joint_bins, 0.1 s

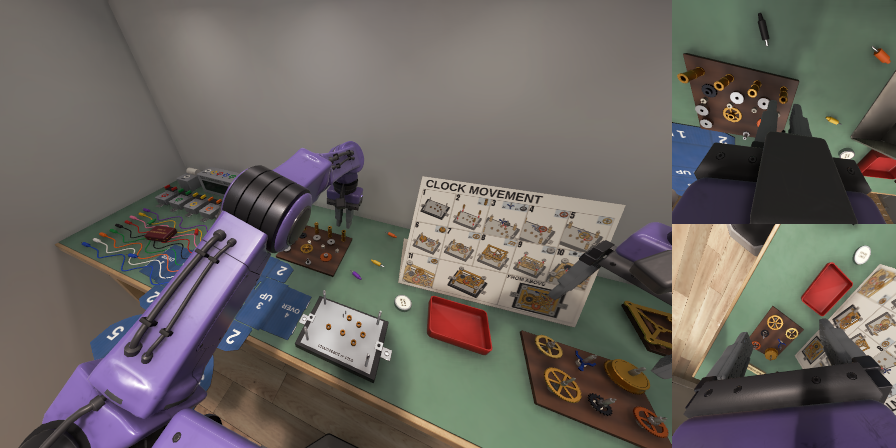R joints 155 60 60 115 82 131 -132, 370 -246 273, 0 0 -100, 69 72 0, 94. L joints 124 -13 -12 53 43 -87 24, 650 189 93, 0 0 -100, 0 -100 0, 21. Torso joints 672. Base. Head 20 40. Camera 130 29 547, 72 26 -65, 34 -94 0

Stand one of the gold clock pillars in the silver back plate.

128 128 128 128 128 128 128 255 128 128 128 128 128 129 128 57 128 128 128 128 128 128
